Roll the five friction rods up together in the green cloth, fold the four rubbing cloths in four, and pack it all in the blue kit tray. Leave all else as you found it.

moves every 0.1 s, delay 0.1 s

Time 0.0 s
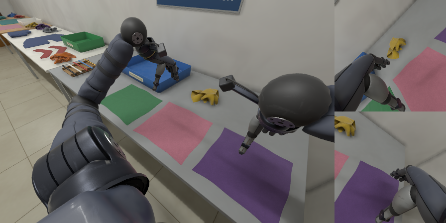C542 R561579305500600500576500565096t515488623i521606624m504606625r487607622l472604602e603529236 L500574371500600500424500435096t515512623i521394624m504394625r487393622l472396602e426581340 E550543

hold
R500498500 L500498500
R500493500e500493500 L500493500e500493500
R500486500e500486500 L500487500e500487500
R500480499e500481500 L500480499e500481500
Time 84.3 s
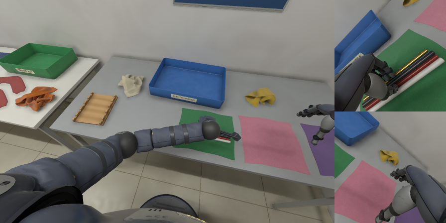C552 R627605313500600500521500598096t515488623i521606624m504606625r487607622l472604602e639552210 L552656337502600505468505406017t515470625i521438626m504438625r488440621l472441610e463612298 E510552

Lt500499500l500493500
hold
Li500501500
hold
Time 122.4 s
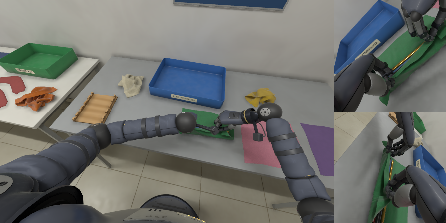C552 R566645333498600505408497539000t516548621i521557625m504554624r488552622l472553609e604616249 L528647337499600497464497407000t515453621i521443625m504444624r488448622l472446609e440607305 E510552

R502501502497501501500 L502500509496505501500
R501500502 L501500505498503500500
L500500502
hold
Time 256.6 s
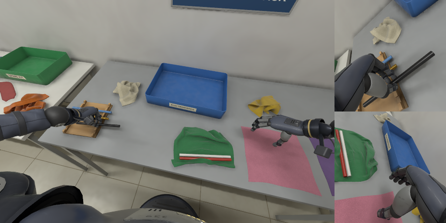C552 R603628316494600506432492573079t515500624i521594625m504594625r488595621l472595607e635579219 L407646344500600500482500402006t516467625i523445626m503446625r488450621l472451609e366555262 E510552

L462500508500501500500
L464500509
L472500507
L482500505
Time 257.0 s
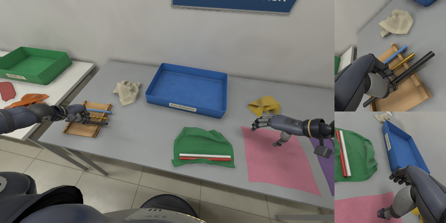C552 R603628316494600506432492573079t515500624i521594625m504594625r488595621l472595607e635579219 L391646347500600500481500402006t516467625i523445626m503446625r487450621l472451609e366554261 E510552

L492500502
L498499500
hold
hold
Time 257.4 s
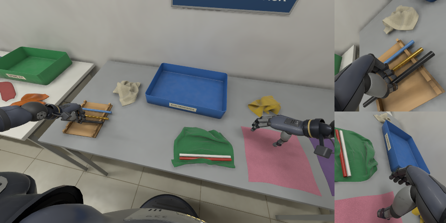C552 R603628316494600506432492573079t515500624i521594625m504594625r488595621l472595607e635579219 L388646348500600500481500402006t516467625i523445626m503446625r487450621l472451609e366553261 E510552

L500500500
hold
hold
hold
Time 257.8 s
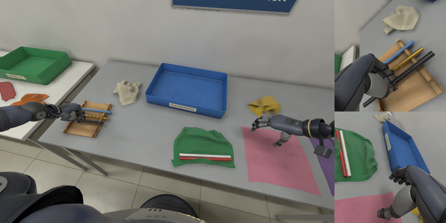C552 R603628316494600506432492573079t515500624i521594625m504594625r488595621l472595607e635579219 L388646348500600500481500402006t516467625i523445626m503446625r488450621l472451609e366553261 E510552

hold
L500500499500498500500
L500501497499495500500
L500503496499493500500
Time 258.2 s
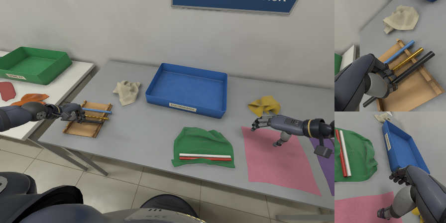C552 R603628316494600506432492573079t515500624i521594625m504594625r488595621l472595607e635579219 L388646348500600500483500401006t516467625i523445626m503446625r487450621l472451609e366553260 E510552

L500504497500492500500
L499506498500493500500
L500507499500494500500
L500508500
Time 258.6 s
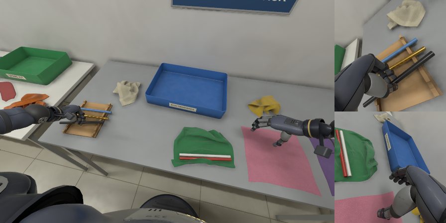C552 R603628316494600506432492573079t515500624i521594625m504594625r488595621l472595607e635579219 L388648347500600500494500400006t516467625i523445626m503446625r488450621l472451609e366554261 E510552

L500508500
L500507499
L500505499
hold
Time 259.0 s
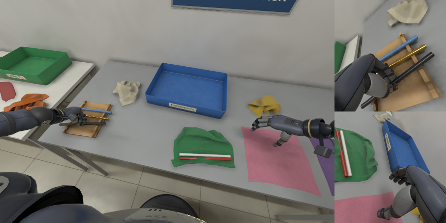C552 R603628316494600506432492573079t515500624i521594625m504594625r488595621l472595607e635579219 L388651347500600500495500400006t516467625i523445626m503447625r488451621l472451609e366555262 E510552

hold
hold
hold
L500502500500499500500t501479493i498510496m501505498r500501500
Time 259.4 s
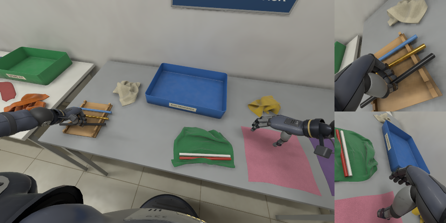C552 R603628316494600506432492573079t515500624i521594625m504594625r488595621l472595607e635579219 L388651347500600500495500400006t516467625i523446626m503447625r488450621l472451609e366555262 E510552

Lt500493498i499503499m500502499
Lt500501500i500499500m500499500r500499500l500499500
Lt500502500i500498500m500498500r500498500l500497500
Lt500502500i501497500m500497500r500496500l500496500
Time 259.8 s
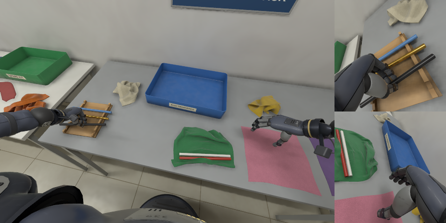C552 R603628316494600506432492573079t515500624i521594625m504594625r488595621l472595607e635579219 L388652347499600500496500400009t516469625i523445626m503446625r487450621l472450609e366555262 E510552

Lt500503500i501496500m500496500r500495500l500495500
Lt500505499i500491500m500491500r499486501l500486500
Lt499502499i498493500r500490500l500488500
Lt499499499m501495500r500493500
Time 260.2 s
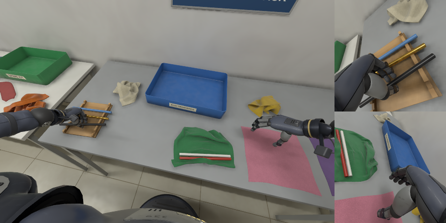C552 R603628316494600506432492573079t515500624i521594625m504594625r488595621l472595607e635579219 L388652347500600500496500400020t516473625i523438626m503439625r487439621l472439609e366555262 E510552

Lt499497500l500496500
Li499500499
hold
hold
hold
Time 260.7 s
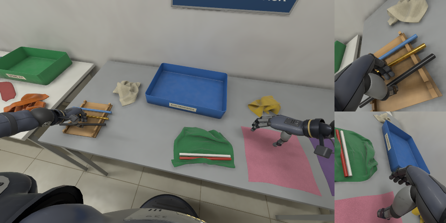C552 R603628316494600506432492573079t515500624i521594625m504594625r488595621l472595607e635579219 L388652347500600500496500400020t515471625i521436625m504436625r487436621l472433609e366555262 E510552

hold
hold
L500500501500502500500t500499499i500501500m500501500l500501500
L500500502500503500500t500498499i500502500r500501500l500502500
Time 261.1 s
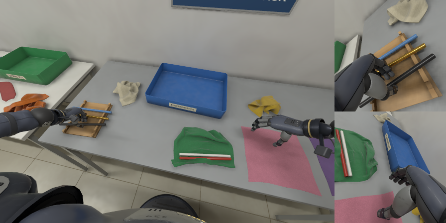C552 R603628316494600506432492573079t515500624i521594625m504594625r488595621l472595607e635579219 L388652347500600500496500400020t515471625i521436625m504436625r487436621l472433609e366555262 E510552

L500500502500503500500t500494499i500501500
L500500501500503500500t500498500i500502500m500502500r500502500
L500500501500503500500t500496499
L500500501500503500500t500501500m500502500l501501500
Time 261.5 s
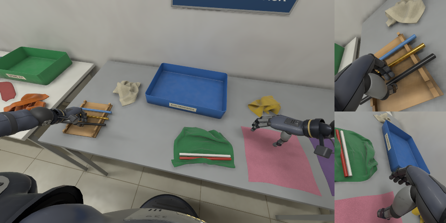C552 R603628316494600506432492573079t515500624i521594625m504594625r488595621l472595607e635579219 L388652347500600500491500400014t515467624i521438625m504438625r487437621l472435609e366556263 E510552

L500500502501503499500t500496499i500502499m500501499
L500500502501503499500t500500501i500501500m500501500r500502500l500502500
L500500501500504500500t500497500i500502500m500501500
Lt501490497i500506499m500504499
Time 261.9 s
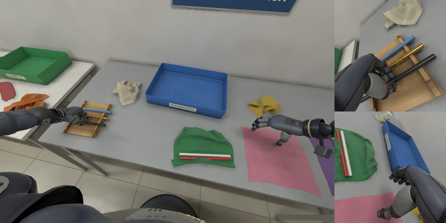C552 R603628316494600506432492573079t515500624i521594625m504594625r488595621l472595607e635579219 L388652348501600500486500401011t515465624i521439625m504439625r487439621l472437609e366556263 E510552

L500500501500502500500t500499500i501500500m500501500
Lt500504501
Lt499506502i500498501m500499501
hold
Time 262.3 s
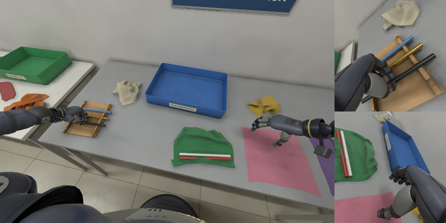C552 R603628316494600506432492573079t515500624i521594625m504594625r488595621l472595607e635579219 L388652348500600500484500401010t515465624i522440625m504440625r487440621l472437609e366556263 E510552

Lt500501500i499500500
Li500501500
Lt500502500i500498500m500497500r500497501l500497500
Lt500503500
Lr500497500
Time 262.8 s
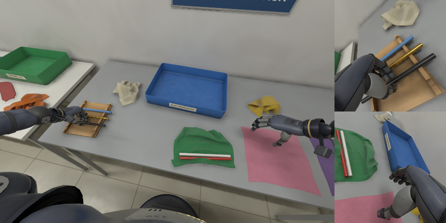C552 R603628316494600506432492573079t515500624i521594625m504594625r488595621l472595607e635579219 L388652348500600500484500401016t515469625i521438626m504437626r487437622l472435609e366556263 E510552

Li500499500
hold
hold
L501488499t500501500i500499500m500499500l500499500
L502477499r500499500
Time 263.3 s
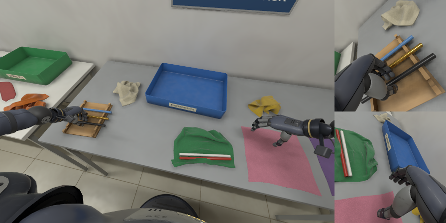C552 R603628316494600506432492573079t515500624i521594625m504594625r488595621l472595607e635579219 L388650348501600500484500401018t515470624i521437626m504437626r487436621l472434609e366555262 E510552

L510470495500499500500i500499500
L521470491500498500500
L531477488500497501500
L537486487t500501500i500499500m500499500
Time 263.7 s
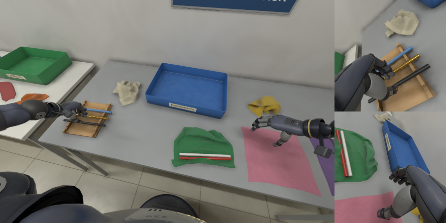C552 R603628316494600506432492573079t515500624i521594625m504594625r488595621l472595607e635579219 L396639345500600500486500401020t515470624i521436626m504436626r487435621l472433609e365550257 E510552

L541493488500498500500
L542498489
L543500490500499499500
L543501490
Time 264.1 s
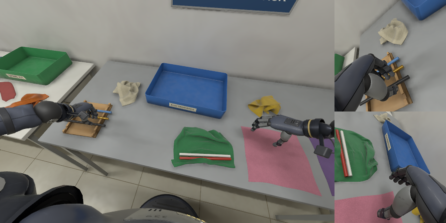C552 R603628316494600506432492573079t515500624i521594625m504594625r488595621l472595607e635579219 L414637340500600501489501401021t515471624i521435626m504435626r487435621l472433609e365552260 E510552

L543500490500499500500
L544500490
L544500491500499500500e508515526
L543500491e512516529
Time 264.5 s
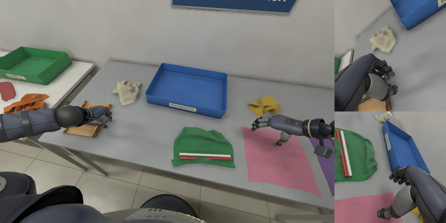C552 R603628316494600506432492573079t515500624i521594625m504594625r488595621l472595607e635579219 L433637336500600501490501400021t515471624i521435626m504435626r487435621l472433609e368559269 E510552

L543500491500499500500e512516530
L543501489
L543500490
L543501490500499500500
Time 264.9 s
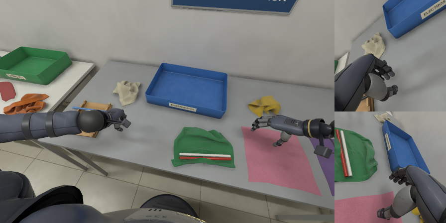C552 R603628316494600506432492573079t515500624i521594625m504594625r488595621l472595607e635579219 L452637332500600501491501400021t515471624i521435626m504435626r487435621l472433609e375567283 E510552

L543501490
L543500491501499500500
L543500491e537522533
L544501490
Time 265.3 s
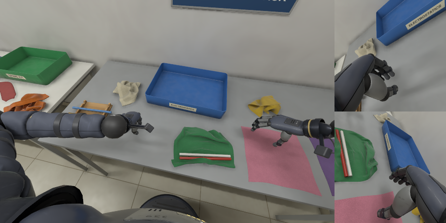C552 R603628316494600506432492573079t515500624i521594625m504594625r488595621l472595607e635579219 L471637328500600502493502400021t515471624i521435626m504435626r487435621l472433609e389578297 E510552

L543501490500499500500
L543500491
L543500491e546518522
L543501490501499500500e548516519
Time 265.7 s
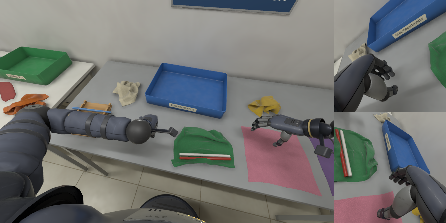C552 R603628316494600506432492573079t515500624i521594625m504594625r488595621l472595607e635579219 L490637324500600502494502400021t515471624i521435626m504435626r487435621l472433609e408587308 E510552

L542501490e548516515
L543501490e548515511
L543501490500499500500e548513508
L543500490e548511505
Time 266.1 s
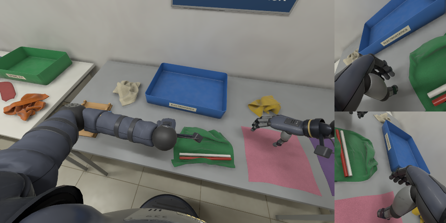C552 R603628316494600506432492573079t515500624i521594625m504594625r488595621l472595607e635579219 L509638320500600503496503400021t515471624i521435626m504435626r487435621l472433609e429593313 E510552

L542500490e547509502
L542501490501499500500e546507500
L543503490e546507496
L542505488e544506493
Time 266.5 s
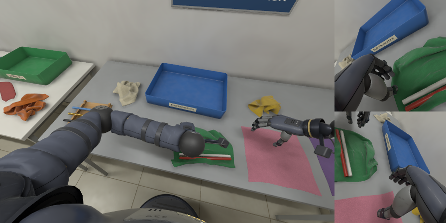C552 R603628316494600506432492573079t515500624i521594625m504594625r488595621l472595607e635579219 L527638316500600503497503400021t515471624i521435626m504435626r487435621l472433609e450597313 E510552

L541508487e541506491
L538514487e537507488
L530523489e527510486
L521529492e516516483
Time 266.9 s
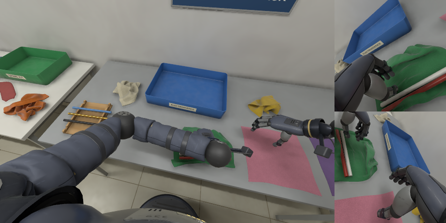C552 R602628316494600506432492573079t515500624i521594625m504594625r488595621l472595607e635579219 L543645311499600503497503400021t515471624i521435626m504435626r487435621l472433609e466600308 E510552

L510527495e505519483
L503519498e499514488
L500509500
L499503501
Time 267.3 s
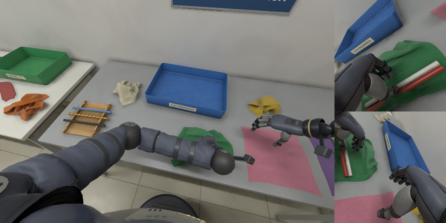C552 R603628316494600506432492573079t515500624i521594625m504594625r488595621l472595607e635579219 L547653309500600504497504400021t515471624i521435626m504435626r487435621l472433609e468606303 E510552

hold
hold
L499501499
L499502498
L499503498
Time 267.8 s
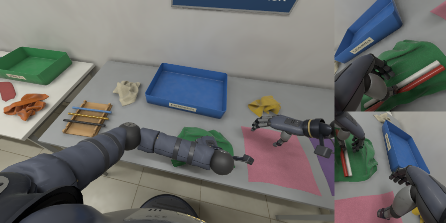C552 R603628316494600506432492573079t515500624i521594625m504594625r488595621l472595607e635579219 L546654309500600504497504400021t515471624i521435626m504435626r487435621l472433609e467606303 E510552

L500503499
L499503500
L499503500
L500503501
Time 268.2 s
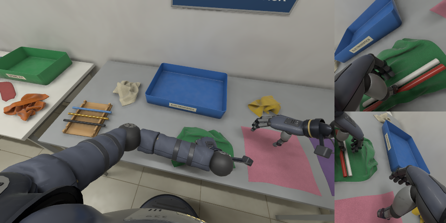C552 R603628316494600506432492573079t515500624i521594625m504594625r488595621l472595607e635579219 L546655309500600503497503400021t515471624i521435626m504435626r487435621l472433609e467607302 E510552

L500503502e498505496
L500502503e497507494
L500502503e497507494
L500503502
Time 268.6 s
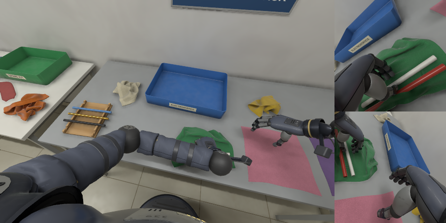C552 R603628316494600506432492573079t515500624i521594625m504594625r488595621l472595607e635579219 L546656310500600503497503400021t515471624i521435626m504435626r487435621l472433609e466609300 E510552

L500503501t501501501
L500502500t501500500
hold
hold
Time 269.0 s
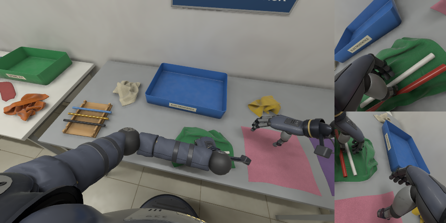C552 R603628316494600506432492573079t515500624i521594625m504594625r488595621l472595607e635579219 L546657310500600504497504400021t515471625i521435626m504435626r487435621l472433609e466609300 E510552

hold
hold
L500501500
L500502500
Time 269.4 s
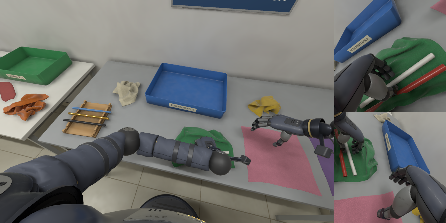C552 R603628316494600506432492573079t515500624i521594625m504594625r488595621l472595607e635579219 L546657310500600504497504400021t515471624i521435626m504435626r487435621l472433609e466609300 E510552

L499503500
hold
L499502500t500500501
L500502500500500500500t500496501i500506500m500506500r500505500l500506500
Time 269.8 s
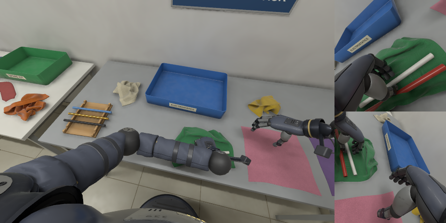C552 R603628316494600506432492573079t515500624i521594625m504594625r488595621l472595607e635579219 L546657310500600503497503400021t515471624i521435626m504435626r487435621l472433609e466610300 E510552

Lt500496500
Lt500494500i500506500m500506500r500505500l501506500
Lt500493499i500506499m500506499r500505500l501506500
L499502501i500506500m500506500r500505500l500506500
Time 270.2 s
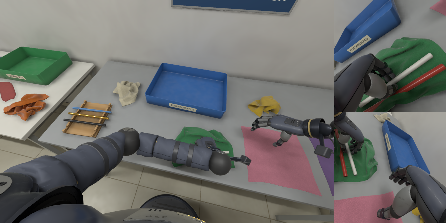C552 R603628316494600506432492573079t515500624i521594625m504594625r488595621l472595607e635579220 L546657310500600503496503400010t515467625i521441626m504442626r487441622l473441609e466610300 E510552

Lt500498500i500501500m500503500r500505500l500506500
Lt501489497i499505498m500503498r500506500
Lt502479494i499510496m500506497r500506500l500503500
Lt503472489i499514494m501508496r501503499
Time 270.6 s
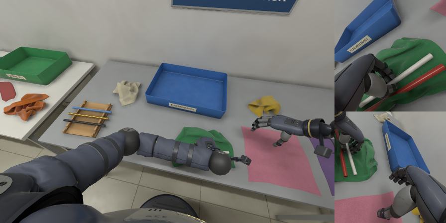C552 R603628316494600506432492573079t515500624i521594625m504594625r488595621l472595607e635579219 L546657310500600503496503400008t515467625i521443626m504444626r487447622l472447610e466610300 E510552

Li499514495r501504498
hold
hold
hold
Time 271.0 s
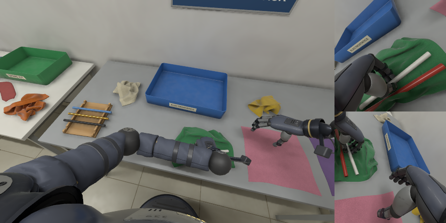C552 R603628316494600506432492573079t515500624i521594625m504594625r488595621l472595607e635579219 L546657310500600504496504400006t515465625i520443626m505444626r487447622l472448610e466610300 E510552

hold
hold
L499493501
L497484503
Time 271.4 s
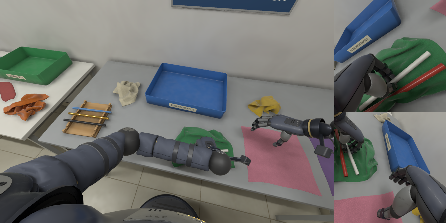C552 R603628316494600506432492573079t515500624i521594625m504594625r488595621l472595607e635579219 L546656310500600503496503400006t516465625i520442626m505444626r487448622l472448610e466609300 E510552

L486482508500501500500
L472485511499502500500
L464490512e464494513
L463495511499501500500e463494511
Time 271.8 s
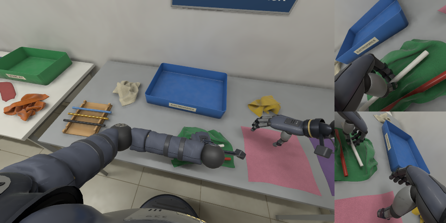C552 R603628316494600506432492573079t515500624i521594625m504594625r488595621l472595607e635579219 L536650314500600503495503400006t516464625i520442626m505444626r487449621l472448610e455607305 E510552

L463497511e462495507
L463497510499501500500e461495505
L463497508499502500500e460493503
L462497507e460492501
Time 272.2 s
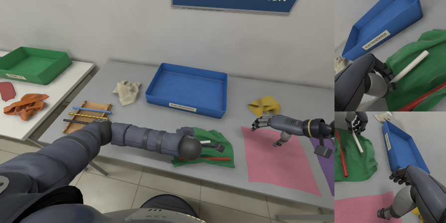C552 R602628316494600506432492573079t515500624i521594625m504594625r488595621l472595607e635579219 L520648318500600501493501400006t516464625i520442626m505444626r487449621l472448610e438605307 E510552

L461497506500502501500e460491499
L461497504e459490497
L462497502500501500500e459488495
L462497501500501500500
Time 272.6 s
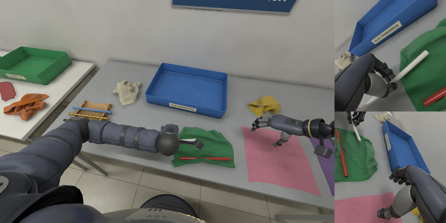C552 R603628316494600506432492573079t515500624i521594625m504594625r488595621l472595607e635579219 L503647320500600502491502400006t516464625i520442626m505444626r487449621l472448610e420600306 E510552

L461498501499502500500
L461498501499502500500
L461498500
L462497500500502500500e461479484
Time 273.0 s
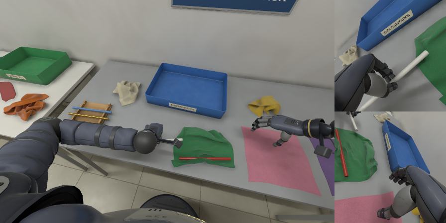C552 R603628316494600506432492573079t515500624i521594625m504594625r488595621l472595607e635579219 L486646320500600501488501401006t516464625i520442626m505444626r487449621l472448610e402594299 E510552

L462498501e462476483
L462498501500501500500e463475479
L461498501499501500500e465474476
L461499502499502501500
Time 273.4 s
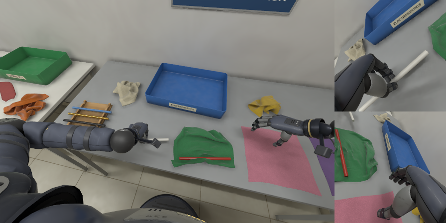C552 R603628316494600506432492573079t515500624i521594625m504594625r488595621l472595607e635579219 L469645320500600500486500401006t516464625i520442626m505444626r487449621l472448610e386583290 E510552

L462499503
L462499504500502500500
L462499506
L461500507500501500500
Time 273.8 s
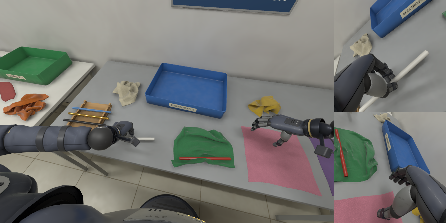C552 R603628316494600506432492573079t515500624i521594625m504594625r488595621l472595607e635579219 L453645322500600500483500401006t516464625i520442626m505444626r487449621l472448610e374571278 E510552

L462500508
L462500508
L462500509500501500500
L463500508
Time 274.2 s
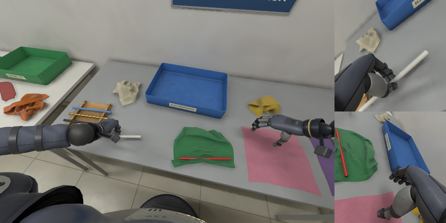C552 R603628316494600506432492573079t515500624i521594625m504594625r488595621l472595607e635579219 L436645326500600500482500402006t516464625i520442626m505444626r487449621l472448610e368560267 E510552

L463500508
L462500509
L462500509
L462500509500501500500
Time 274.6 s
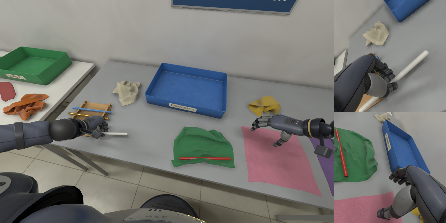C552 R603628316494600506432492573079t515500624i521594625m504594625r488595621l472595607e635579219 L420645329500600500481500402006t516464625i520442626m505444626r487449621l472448610e365553259 E510552

L462500509
L462500509
L462501508
L463501508500501500500
